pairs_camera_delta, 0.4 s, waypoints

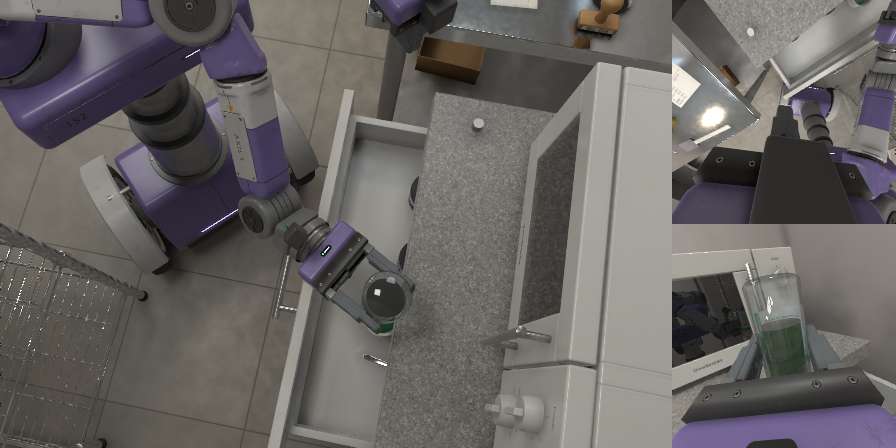R 71 106 805, 75 58 -33, -64 75 -15, 60. L 91 -231 753, 0 26 97, -83 54 -14, 0. Camera 1040, 0 -26 -97

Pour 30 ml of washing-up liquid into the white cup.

R: position x=+1 y=+0 z=-1 rotation rx=-0.6 ry=-0.7 rz=+0.2 grip=-10 | L: position x=+0 y=+0 z=+0 rotation rx=-0.1 ry=+0.1 rz=+0.0
